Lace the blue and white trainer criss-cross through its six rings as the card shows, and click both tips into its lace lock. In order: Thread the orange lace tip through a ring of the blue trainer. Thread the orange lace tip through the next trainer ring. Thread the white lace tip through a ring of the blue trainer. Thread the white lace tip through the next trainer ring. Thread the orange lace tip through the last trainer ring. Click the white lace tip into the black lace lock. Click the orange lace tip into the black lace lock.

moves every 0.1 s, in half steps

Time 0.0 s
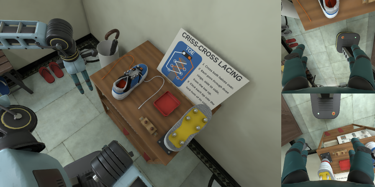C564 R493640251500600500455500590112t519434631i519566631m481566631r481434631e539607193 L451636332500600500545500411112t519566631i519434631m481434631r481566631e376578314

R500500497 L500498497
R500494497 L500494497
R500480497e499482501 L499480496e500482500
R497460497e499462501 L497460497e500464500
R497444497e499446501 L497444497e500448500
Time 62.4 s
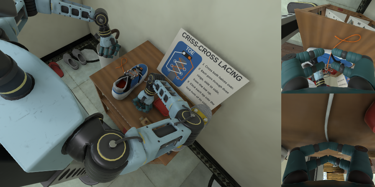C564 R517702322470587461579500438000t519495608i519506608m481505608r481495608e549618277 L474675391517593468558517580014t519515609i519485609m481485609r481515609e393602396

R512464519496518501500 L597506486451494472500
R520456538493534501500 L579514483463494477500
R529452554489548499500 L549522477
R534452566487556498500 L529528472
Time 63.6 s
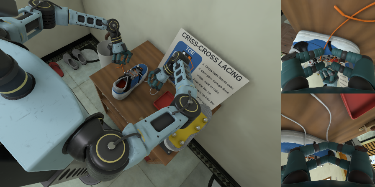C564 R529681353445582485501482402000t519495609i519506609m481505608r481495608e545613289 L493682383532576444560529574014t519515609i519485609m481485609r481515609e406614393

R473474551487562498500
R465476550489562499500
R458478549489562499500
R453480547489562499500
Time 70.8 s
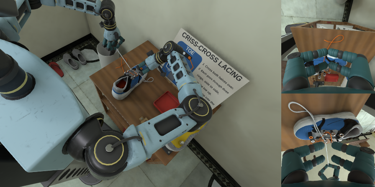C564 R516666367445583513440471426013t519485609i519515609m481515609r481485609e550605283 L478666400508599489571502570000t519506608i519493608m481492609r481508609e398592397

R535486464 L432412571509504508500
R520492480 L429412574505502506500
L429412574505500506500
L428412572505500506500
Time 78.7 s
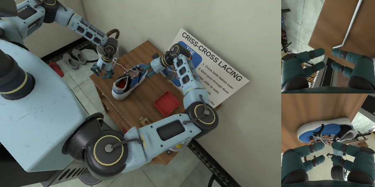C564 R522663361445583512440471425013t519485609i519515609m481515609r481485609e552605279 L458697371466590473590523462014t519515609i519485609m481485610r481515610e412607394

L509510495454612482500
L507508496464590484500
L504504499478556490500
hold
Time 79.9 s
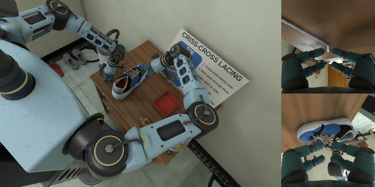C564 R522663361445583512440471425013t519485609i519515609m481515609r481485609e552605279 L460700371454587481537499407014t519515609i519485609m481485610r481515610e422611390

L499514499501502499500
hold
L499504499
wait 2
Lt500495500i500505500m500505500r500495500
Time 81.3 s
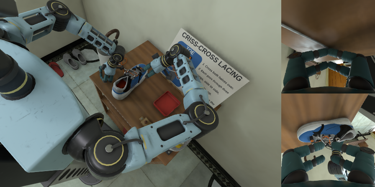C564 R522663361445583512440471425013t519485609i519515609m481515609r481485609e552605279 L460702371454587482536500407000t519506609i519494609m481493609r481507609e422612390

hold
L499500499t500497498i500504497
Li500505497m500505497r500495497
Lt500496498i500506496m500506496r500494496
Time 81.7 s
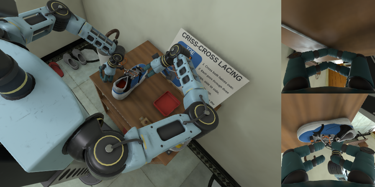C564 R522663361445583512440471425013t519485609i519515609m481515609r481485609e552605279 L460702371454587482536500407000t519505609i519494609m481494609r481506609e422612390

hold
hold
Lt500495496i500508494m500507494r500493494
Lm500508494r500492494
Li500509493m500509493r500491493
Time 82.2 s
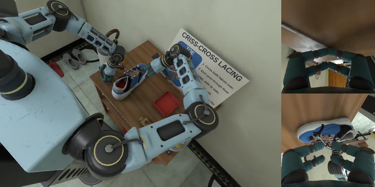C564 R522663361445583512440471425013t519485609i519515609m481515609r481485609e552605279 L460702371454587482536500407000t519505609i519494609m481495608r481505608e422612390

Lt500494495
Li500510492m500510493r500490493
Li500511491m500510492r500490492
Lt500493495
Lt500492494i500512490m500511491r500489491
hold
Lt500492493i500513489m500512490r500488490
hold
L497494500t500491493i500514488m500513489r500487489
L497486500
L501474501500492503500t500492493i500513489m500512490r500488490
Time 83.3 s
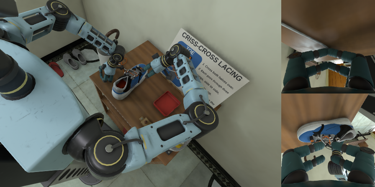C564 R522663361445583512440471425013t519485609i519515609m481515609r481485609e552605279 L460702371454587482536500407000t519505609i519494609m481495608r481505608e422612390

L510462505500480506500t500495496i500509493m500508494r500492494
L519456512501464510500t500496497i500507495m500506496r500494496
L527454519502450511500
L533456522502440514500
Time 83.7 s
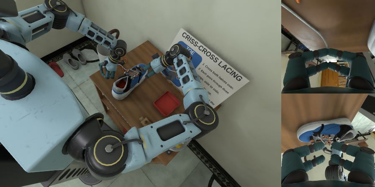C564 R522663361445583512440471425013t519485609i519515609m481515609r481485609e552605279 L463695373454585475551502414000t519505609i519494609m481495609r481505609e422610391

L536456522502434514500
L537456523502434514500
L537456526502434514500t500495496i500509493m500508493r500492493
L537456526502434514500t500494495i500510492m500509492r500491492
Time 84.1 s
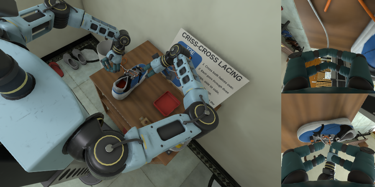C564 R522663361445583512440471425013t519485609i519515609m481515609r481485609e552605279 L470688376460582459580509440000t519505609i519494609m481495609r481505609e423609391

L540456526502434514500t500493495i500511491m500511491r500489491
L540458524502434514500t500492494i500513489m500512490r500488490
L541460519502436514500t500491493i500514488m500513489r500487489
L540464512501436513500t500491492i500515487m500514488r500486488
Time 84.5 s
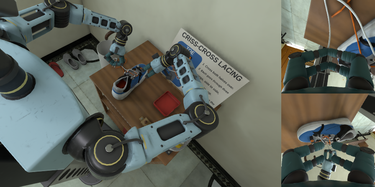C564 R522663361445583512440471425013t519485609i519515609m481515609r481485609e552605279 L477680381472579446595517475000t519505609i519494609m481495608r481505608e424607390

L541468504501436513500
L538472498501434513500
L537476494502434514500
L537480491502434514500
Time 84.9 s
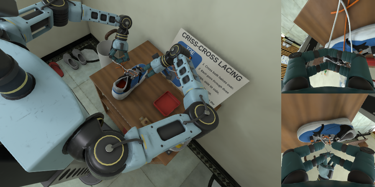C564 R522663361445583512440471425013t519485609i519515609m481515609r481485609e552604279 L485675381487578439596525513000t519505609i519494609m481495608r481505608e422606391

L538482485502434514500e484486509
R496510496500500503500 L536482484501434513500t500492494i500513489m500512490r500488490
R491530487501502507500 L536484484502434514500t500491493i500514487m500513489r500487489
R486548481501502513500 L536486484502434514500i500515486m500513488r500487488
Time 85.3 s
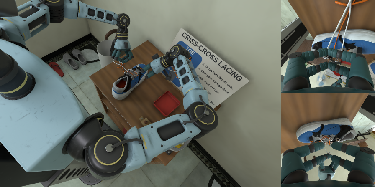C564 R522665361444582512440470426013t519485609i519515609m481515609r481485609e552606279 L492673378505579439581533548000t519505609i519494609m481495608r481505608e419604393

R483558475501504516500 L537488481501434513500
R483560475501504516500 L541494471499444511500
R483560475501504516500 L552498456500464506500
R487550479501502513500 L557504447500484503500
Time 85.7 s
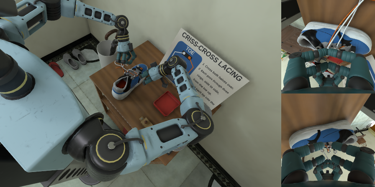C564 R519674358437577513442465427013t519485609i519515609m481515609r481485609e552612276 L498672375518580443560537571000t519505609i519494609m481495608r481505608e417602394

L556508445
R496512493 L541508458
L521504476
Lt500493495i500511490m500510492r500490492
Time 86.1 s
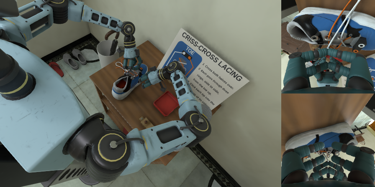C564 R518679355434574514443463427013t519485609i519515609m481515609r481485609e551615275 L507673367519580443557538573000t519505609i519494609m481495608r481505608e424603391

R497498500 Lt500496498i500507494m500506496r500494496
hold
hold
Lt500496497
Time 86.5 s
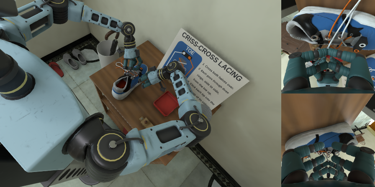C564 R518679356434574514443463427013t519485609i519515609m481515609r481485609e551614275 L507673367520580443557538573000t519505609i519494609m481495609r481505609e424603391

hold
R497498500
L497500500
hold
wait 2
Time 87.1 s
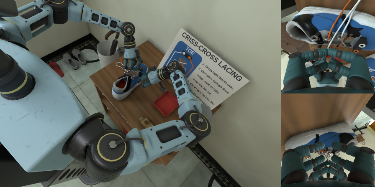C564 R518679356434574514443463427013t519485609i519515609m481515609r481485609e551614275 L507673367520580443557538573000t519505609i519494609m481495609r481505609e424603391

R494502500 L495508494
R492504500500502500500 L492518491
R487508501 L491524490
R484512501 L492524491
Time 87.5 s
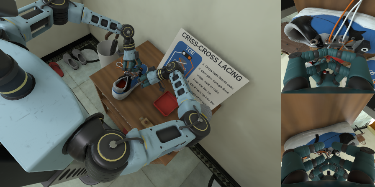C564 R517680356434574514442463427013t519485609i519515609m481515609r481485609e551615275 L506676366520580443557538573000t519505609i519494609m481495609r481505609e424605391

R482514500500502500500 L495518494
R482514500 L497512494
R482514500 L500506494
R480512502500502500500 L503502492
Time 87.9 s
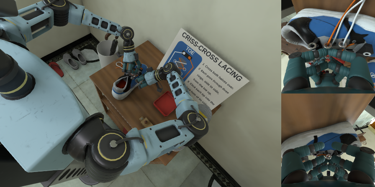C564 R514682356434574515442463428013t519485609i519515609m481515609r481485609e550616276 L506678365520580443557538573000t519505609i519494609m481495609r481505609e424606391

R483510502 L508500491
R486506505 L512498487
R488502505 L515498484
R490500504 L515498484
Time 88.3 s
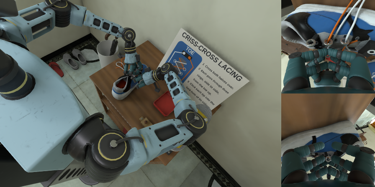C564 R511684357434574515441462428013t519485609i519515609m481515609r481485609e549617277 L508678363520580443557538573000t519505609i519494609m481495609r481505609e426606390

R493498504 L516498485
R494498503 L515498487
hold
hold
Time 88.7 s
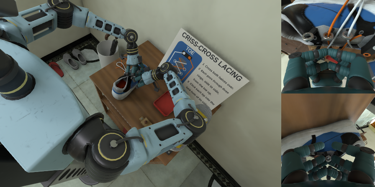C564 R511684358434574515441463428013t519485609i519515609m481515609r481485609e549617277 L511678361520580443557538573000t519505609i519494609m481495609r481505609e428607389

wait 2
R496500498t500505500i500495500m500495500r500505500
hold
Rt500505500i500495500m500495500r500505500
Rt500505500i500495500m500495500r500505500
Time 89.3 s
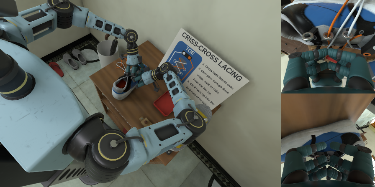C564 R510684358434574515441463428005t519490609i519511609m481511609r481489609e549617277 L511678361520580443557538573000t519505609i519494609m481495609r481505609e428607389

Rt500505500i500495500m500495500r500505500
Rt500505500i500495500m500495500r500501500
Rt500500499i500499499m500499499r500501499
Rt500500499i500499498m500498498r500502498
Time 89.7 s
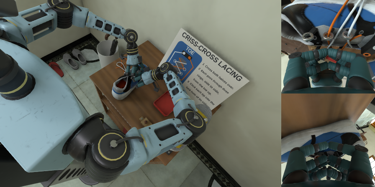C564 R510684358434574515441463428000t519494609i519507610m481508610r481490610e549617277 L511678361520580443557538573000t519505609i519494609m481495609r481505609e428607389

hold
Rt500501499i500498498m500497497r500504497
Rt500502498i500497497m500496496r500505496
Rt500500499i500499499m500499498r500502498 Lt500497497i500505496m500505496r500495496
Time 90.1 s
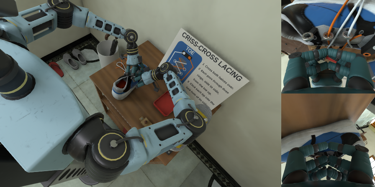C564 R510684358434574515441463428000t519493608i519507608m481508609r481491609e549617277 L511678361520580443557538573000t519505609i519494609m481495609r481505609e428607389

Rm500499499 Lt500499499i500502499m500502499r500498499
Rr500502499 Lt500501500i500499500m500499500r500501500
Lt500503500i500496500m500497500r500503500
Lt500506500i500494500m500495499r500505499
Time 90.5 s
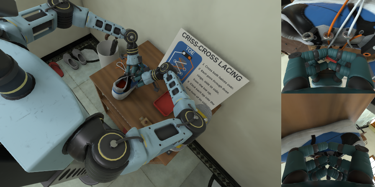C564 R510684358434574515441463428000t519493608i519507608m481508609r481491609e549617277 L511678361520580443557538573000t519506609i519493609m481493610r481507610e428607389

Lt500509500i500492500m500492499r500508499
Lm500493500r500507500
hold
hold
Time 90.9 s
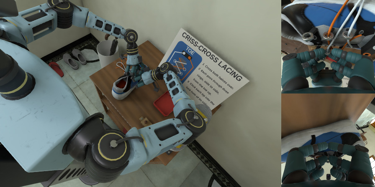C564 R510684358434574515441463428000t519493608i519507608m481508609r481491609e549617277 L511678361520580443557538573013t519515609i519486609m481485609r481515609e428607389

hold
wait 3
R506500492
R516498485 L499498499
R527498476 L500488503
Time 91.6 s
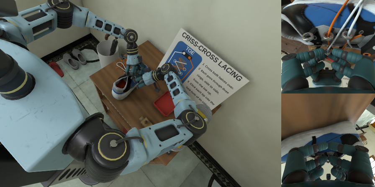C564 R512684357434574515441463428000t519493608i519507608m481508609r481491609e549617276 L511678361520580443557538573014t519515609i519485609m481485609r481515609e428607389

R536494471500500497500 L501474510
R543486467499496487500 L499458517
R551472468500490473500 L494448524
R556454469500484457500 L480444531
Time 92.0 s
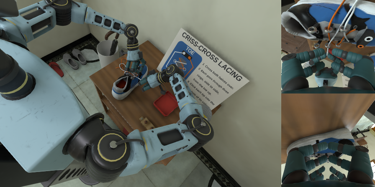C564 R520681351441580514440468426000t519493608i519507608m481508609r481491609e552614272 L511672364520580444557537573014t519515609i519485609m481485609r481515609e427604390

R558438472499480445500 L462448539
R558430475498478438500 L444456542
R559426476498476435500 L431464543
R561424475497476436500 L424468544e434474522
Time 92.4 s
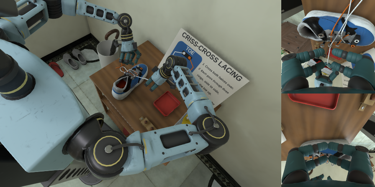C564 R530672347467594508442486420000t519493608i519507608m481508609r481491609e556602269 L504665371520580444557537573014t519515609i519485609m481485609r481515609e419599394

R564424472498478440500 L424470544
R571418466497484457500e508444479 L433474539
R576416459496492474500e506450465 L444478531
R582412454494498487500 L465486518
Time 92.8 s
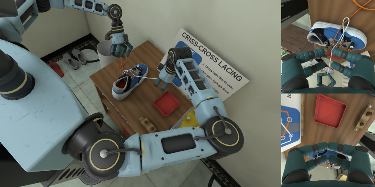C564 R544657341494600505448501414000t519493608i519507608m481508609r481491609e558592264 L491660378520580444557537573014t519515609i519485609m481485609r481515609e408595397

R582414451493500493500
R585414451495500494500 L494498500
R584414450495500494500
R584414450495500494500
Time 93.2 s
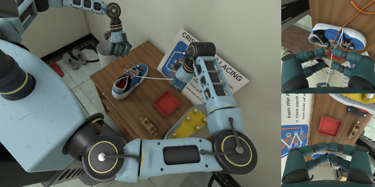C564 R558642333498600502448501415000t519493608i519507608m481508609r481491609e558587255 L490660379520580443557538573014t519515609i519485609m481485609r481515609e406595397

R579414451495500494500t500501500i500499499m500497498r500503498
R572424457495500494500
R557438465m500498499r500502499
R537460478497500497500i500499500
